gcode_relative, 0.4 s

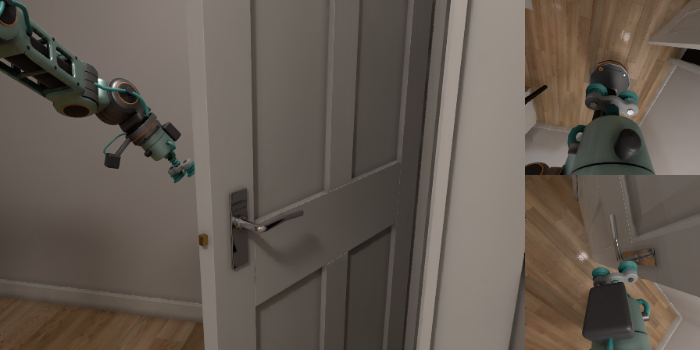R 714 -295 1081, 27 -57 -78, -43 -79 43, 40. L 445 77 1198, 0 0 -100, 0 -100 0, 40. Camera -155 -652 1375, 93 22 -31, 23 -97 -1

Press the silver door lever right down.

T1 G91 G1 X19.3 Y-11.3 Z-4.2 A-1.5 B-0.9 C-1.1 S40.0
T2 G91 G1 X-0.5 Y0.2 Z-0.5
